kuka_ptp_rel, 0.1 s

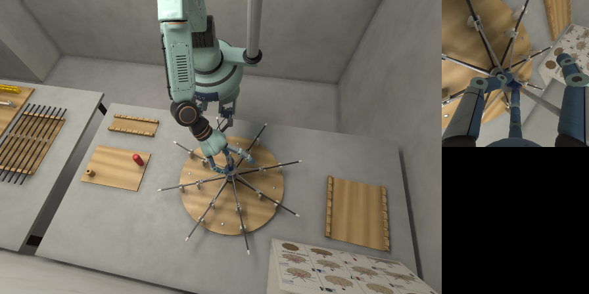R joints -10 16 116 64 35 -69, 446 220 155, 20 58 -79, 85 29 43, 69, tips 0 -15 146, 71 41 146, -26 15 147. Torso joints 203. Base. Camera 789 296 929, -45 -14 -88, -21 98 -5

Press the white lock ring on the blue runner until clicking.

PTP_REL {A1 -0.11, A2 0.47, A3 -0.11, A4 0.26, A5 -0.25, A6 -1.08}
GRIP(68.8)
